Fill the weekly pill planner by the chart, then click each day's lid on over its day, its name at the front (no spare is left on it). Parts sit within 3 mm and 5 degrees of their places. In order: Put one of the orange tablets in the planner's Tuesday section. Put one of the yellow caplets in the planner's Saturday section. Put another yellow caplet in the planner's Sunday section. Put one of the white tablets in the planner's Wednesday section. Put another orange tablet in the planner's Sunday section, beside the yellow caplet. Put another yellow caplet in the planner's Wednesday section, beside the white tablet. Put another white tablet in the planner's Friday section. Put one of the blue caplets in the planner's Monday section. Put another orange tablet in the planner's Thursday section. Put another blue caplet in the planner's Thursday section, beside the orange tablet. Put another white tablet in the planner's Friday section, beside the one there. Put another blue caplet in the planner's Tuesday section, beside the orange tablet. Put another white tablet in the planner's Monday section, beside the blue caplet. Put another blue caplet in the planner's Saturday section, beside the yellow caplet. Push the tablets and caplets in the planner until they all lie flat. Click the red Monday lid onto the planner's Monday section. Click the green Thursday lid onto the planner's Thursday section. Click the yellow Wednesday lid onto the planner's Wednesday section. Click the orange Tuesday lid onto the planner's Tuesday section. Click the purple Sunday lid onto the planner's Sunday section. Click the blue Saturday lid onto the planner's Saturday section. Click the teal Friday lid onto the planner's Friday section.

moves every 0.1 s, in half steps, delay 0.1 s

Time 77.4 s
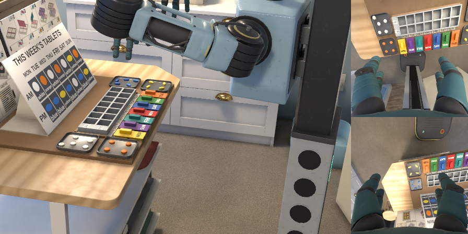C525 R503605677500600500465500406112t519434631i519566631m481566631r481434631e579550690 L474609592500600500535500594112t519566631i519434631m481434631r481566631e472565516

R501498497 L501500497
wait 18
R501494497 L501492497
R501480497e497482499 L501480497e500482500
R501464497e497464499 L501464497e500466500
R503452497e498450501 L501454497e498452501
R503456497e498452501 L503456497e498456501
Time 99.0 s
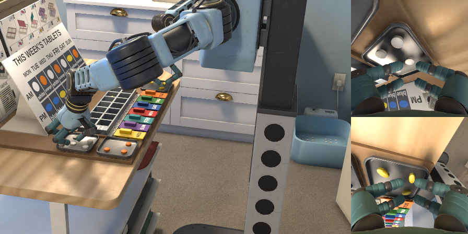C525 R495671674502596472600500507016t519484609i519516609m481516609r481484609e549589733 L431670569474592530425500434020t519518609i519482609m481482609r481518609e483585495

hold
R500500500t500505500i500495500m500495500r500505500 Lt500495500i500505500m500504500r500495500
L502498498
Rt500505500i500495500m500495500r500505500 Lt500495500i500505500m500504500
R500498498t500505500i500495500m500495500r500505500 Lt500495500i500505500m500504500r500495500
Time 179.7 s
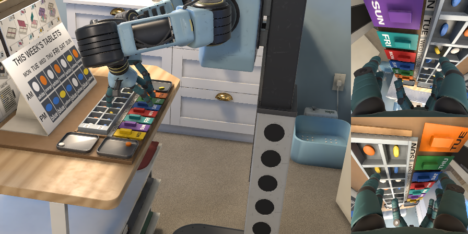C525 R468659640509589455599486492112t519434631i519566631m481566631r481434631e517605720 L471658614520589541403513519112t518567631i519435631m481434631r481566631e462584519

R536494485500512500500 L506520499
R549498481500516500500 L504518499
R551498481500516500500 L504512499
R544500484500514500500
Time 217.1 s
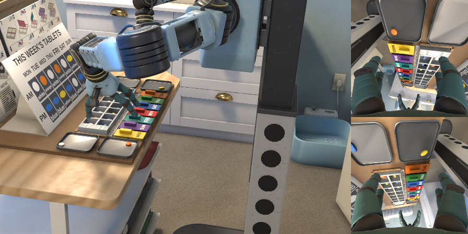C525 R479648667504589455597486481112t518434631i519566631m481566631r481434631e541590732 L461649578521589540403514519112t519566631i519434631m481434631r481566631e487578491

L540520619500490500500
L547522634502490500500
L548524640502490502500
L546526628502490502500e416502607
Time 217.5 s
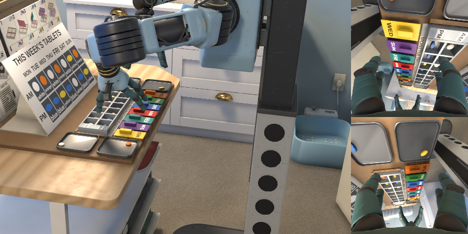C525 R479648667504589455597486481112t518434631i519566631m481566631r481434631e541590732 L467652596519589541402515514112t519566631i519434631m481434631r481566631e475577501

L540526609502492502500
L530524578502494502500
L521524551
L511528526
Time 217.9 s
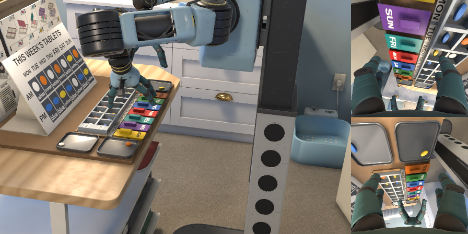C525 R479648667504589455597486481112t518434631i519566631m481566631r481434631e541590732 L472657612517589541402514510112t519566631i519434631m481434631r481566631e463578517

L506532511502498500500
L502530502
L502524500
hold
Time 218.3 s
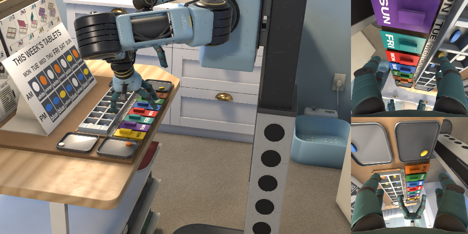C525 R479648667504589455597486481112t518434631i519566631m481566631r481434631e541590732 L473661614517589542401514510112t519566631i519434631m481434631r481566631e461581521

L502508498
L501502496500510500500
L503502493500520500500
L501500484500532500500
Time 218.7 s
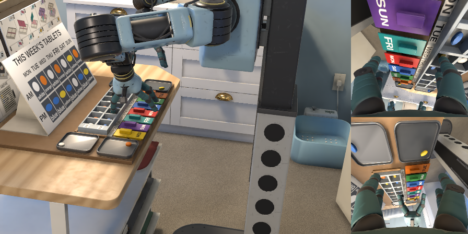C525 R479648667504589454597486481112t518434631i519566631m481566631r481434631e541590732 L473663614518589542402514512112t519566631i519434631m481434631r481566631e461582522

L500500478502534500500t500499499
L500500480502528500500
L501498486
L501492492
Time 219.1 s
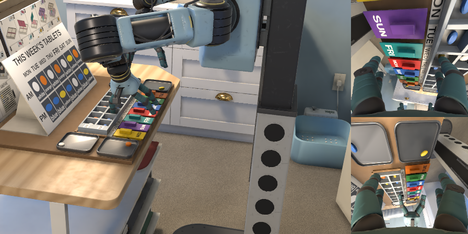C525 R479648667504589454597486481112t518434631i519566631m481566631r481434631e541590732 L473663611524589539405514528112t519566631i519434631m481434631r481566631e462582520

L501484496
L502476498
L502470498t500501501
L501470494
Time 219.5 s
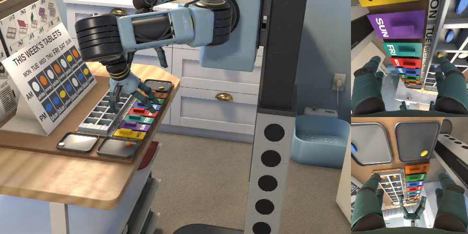C525 R479648667504589454597486481112t518434631i519566631m481566631r481434631e541590732 L473660611525589539405514529112t519566630i519434631m481434631r481566631e462581519

L500470488500498500500
L492468469e516480467
L484464446500496500500
L474466415500494500500
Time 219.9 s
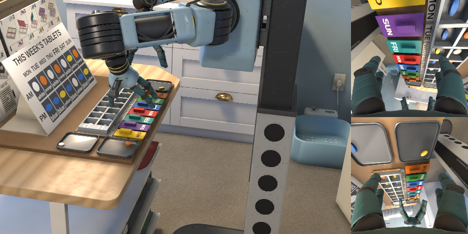C525 R479648667504589454597486481112t518434631i519566631m481566631r481434631e541590732 L472655608524589539405514528112t519567631i519434631m481434631r481566631e463579517

L464470391500490500500
L459476373500490500500
L456478368500490500500
L460482379498492498500
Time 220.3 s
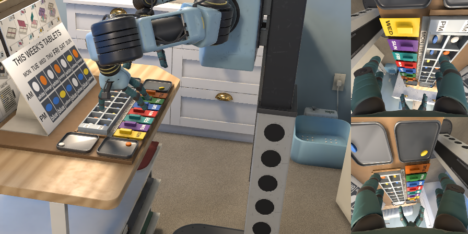C525 R479648667504589454597486481112t518434631i519566631m481566631r481434631e541589732 L466650589522589541404513523112t519567631i519434631m481434631r481566631e478577499

L467486398498492498500
L476490425
L482492448
L490496469
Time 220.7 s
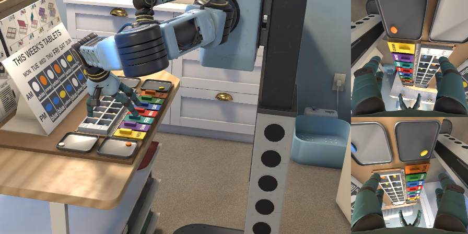C525 R479648667504589454597486481112t518434631i519566631m481566631r481434631e541589732 L461648577521589541403514520112t519567631i519434631m481434631r481566631e487578492

hold
hold
hold
hold
L503500508498504500500t500494500i500506500m500506500r500494500
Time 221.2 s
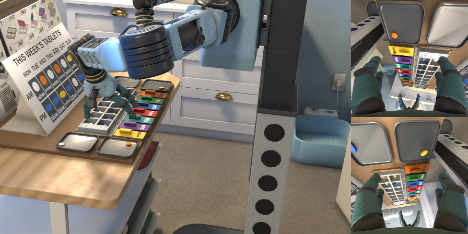C525 R479648667504589455597486481112t518434631i519566631m481566631r481434631e541589732 L460648574521589541403514520112t519567631i519434631m481434631r481566631e489578490

L507502515496510503500t500488500i500513500m500512500r500488500
L512504530495524505500i500512500m500512500r500488500
L516506544491540508500t500490500i500511500m500511500r500489500e437486546
L521508559488558510500t500490500i500511500m500511500r500489500e415482568
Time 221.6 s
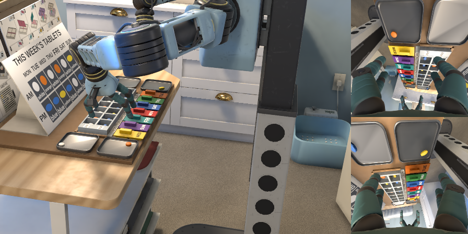C525 R479648667504589455597486481112t518434631i519566631m481566631r481434631e541589732 L461649576523590537404513526093t519555632i519446631m481445631r481555631e487578492

L525510571484574515500t500490500i500512500m500511500r500489500e401476591
L528514578483586519500t500490500i500511500m500511500r500489500
L531514584486592523500t500490500i500511500m500511500r500489500
L534514585489594526500t500489500i500512500m500511500r500489500
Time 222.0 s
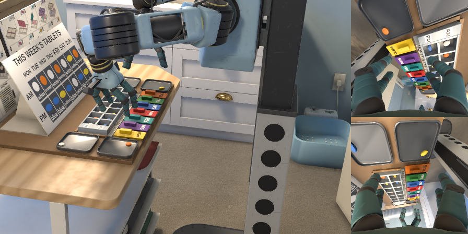C525 R479648667504589455597486481112t518434631i519566631m481566631r481434631e541590732 L465651587527594519421510560068t519543632i519459631m481458631r481542631e472575504

L536514585491596528500t500489500i500512500m500511500r500489500
L538514585495596529500t500488500i500512500m500512500r500488500e444488630
L538514585499596529500t500487500i500512500m500512500r500488500e457488632
L535516583503594528500t500489500i500507500m500512500r500488500
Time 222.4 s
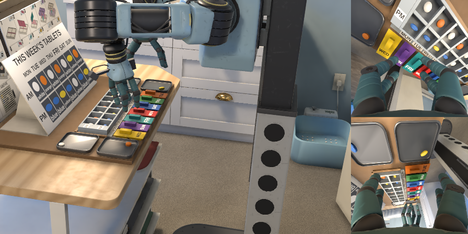C525 R479648667504589455597486481112t518434631i519566631m481566631r481434631e541590732 L470653600518598502460505592040t519528632i519472631m481471632r481529632e460573524

L535516579505590526500t500496499i500505499m500505499r500495499
L534518573506576521500t500497499i500504499m500505499r500495499
L531520568507560517500t500496499i500505499m500504499r500496499
L524524553506540511500t500498500i500503500m500502500r500498500
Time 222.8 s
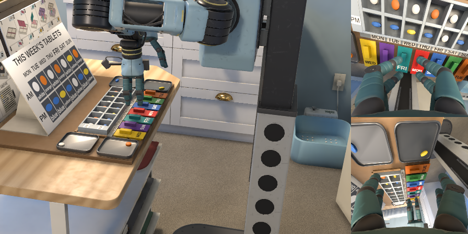C525 R479648667504589455597486481112t518434631i519566631m481566631r481434631e541590732 L474656613504600498506502600025t519521631i519479631m481479631r481521631e456572543

L517524536505524507500t500498499i500503499m500503499r500497499
L509518519t500501500i500500501m500500501r500500501
L505510507
hold
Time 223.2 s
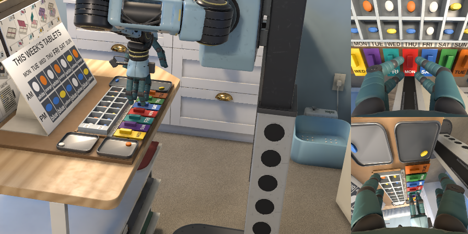C525 R479648667504589454597486481112t518434631i519566631m481566631r481434631e541590732 L477660619500600500520500598021t519519630i519481631m481481631r481519631e455574552

hold
hold
hold
Lr500500499
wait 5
L501500496
hold
hold
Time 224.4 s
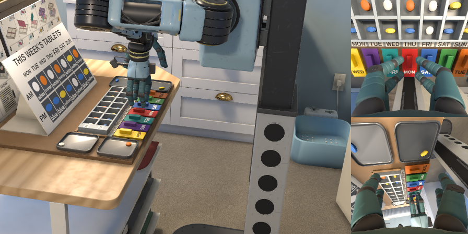C525 R479648667504589454597486481112t518434631i519566631m481566631r481434631e541590732 L477660619500600500520500598022t519519631i519481631m481481632r481519631e455574552

hold
hold
L502510500
L502522500
L502530500
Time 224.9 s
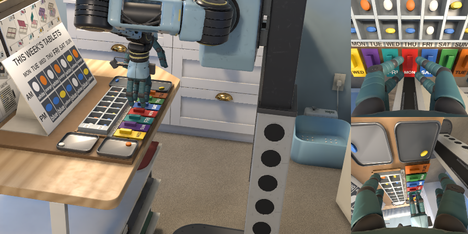C525 R479648667504589454597486481112t518434631i519566631m481566631r481434631e541590732 L477661619500600500520500598022t519519631i519481631m481481632r481519631e455574552

L502530500
L502524500500500502500
L502518498
L502510498
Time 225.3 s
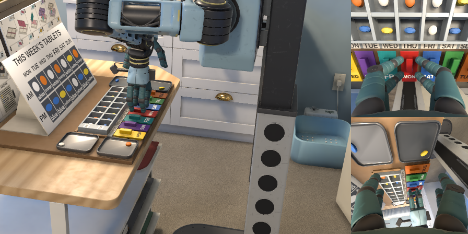C525 R479648667504589454597486481112t518434631i519566631m481566631r481434631e541590732 L477665619500600500520500598022t519519631i519481631m481481632r481519631e455577553

hold
hold
hold
Rt500506500i500494500m500494500r500506500 L502500498t500496500i500506499m500506499r500496500
Rt500512500i500488500m500488500r500512500 L502502498
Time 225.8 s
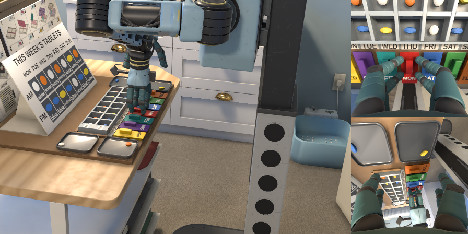C525 R479648667504589454597486481112t518434631i519566631m481566631r481434631e541590732 L477666619500600500520500598022t519519631i519481631m481481632r481519631e455578554

R501500494502496500500t500511500i500488500r500511500 Lt500496501i500506500m500506500
R502502487504488501500t500511500i500489500m500490500r500511500 Lt500496500i500505500m500505500r500496500
R501504482509474503500t500511500i500489500m500490500r500511500 Lt500495500i500504500m500505500r500496500
R502508475513458504500t500511500i500489500m500489500r500511500 Lt500499500i500500499m500501500
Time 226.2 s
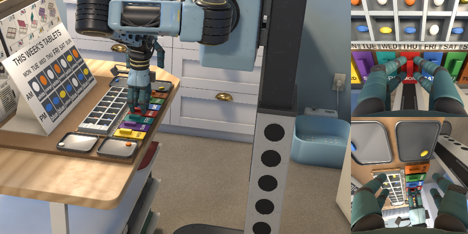C525 R479649667505589456598486484087t518448632i519552631m481553632r481448632e540590732 L477667619500600500520500598011t519515631i519487631m481487631r481515631e455578554

R502510467517440505500t500511500i500489500m500490500r500510500 Lt500496499i500506498m500505498r500496499
R503510461522426508500t500511500i500489500m500490500r500510500e416528473 L500498498t500492496i500514494m500513494r500489495
R504510455525414512500t500511500i500489500m500490500r500511500e411526467 L500488498t500487494i500520491m500520490r500482492
R504510455523410516500t500511500i500488500m500489500r500511500e412522461 L499474496i500520490r500482491
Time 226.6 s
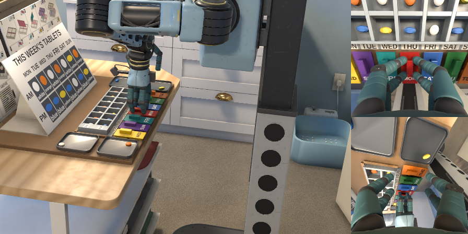C525 R479650662515593467598490515060t518463632i519539631m481541632r481460632e532594730 L477667619500600500520500598009t519513631i519488631m481489631r481514631e455578554

R506512454522406518500t500512500i500488500m500489500r500511500e420520460 L490456488
R508512454520406521500t500513499i500488499m500488499r500512499 L473446476t500490496i500517493m500515493r500486494
R508512454516406523500t500506499i500488499m500487499r500513499 L445452453t500492497i500514494m500512495r500489495
R508512456515406526500t500505500i500494500m500492500r500506500 L416468430t500491496i500516493m500514493r500487494
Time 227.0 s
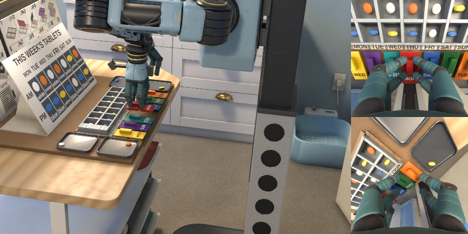C525 R480653656517598487580494560032t518477631i519526631m481528631r481473631e519598724 L474660617499600501520500598008t519513631i519488631m481489631r481513630e455575551

R508514456511408526500i500495500m500495500r500505500 L390484410t500489496i500518492m500516493r500484494
R508516456507412527500t500501500i500499500 L378494400t500488495i500520491m500518492r500482492
R510520455504422524500t500506498i500491497m500491497r500510497 L383498403e522490409
R511522457502436520500t500503499i500496499m500495499r500504499 L397502415i500519491
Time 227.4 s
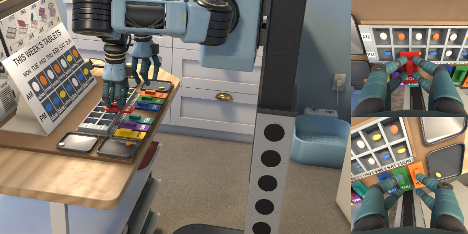C525 R481655649507600499542498591024t518480631i519520631m481521631r481479631e512600719 L458657604500600501520499598008t519513631i519488631m481489631r481513630e457572535

R510526464500458512500t500507498i500491497m500491497r500509497 L423506437
R507526472t500498501i500503501m500502501r500497501 L450508458
R503520483 L473508476498500500500
Rr500495502 Lt500492497i500514494m500512495r500488495
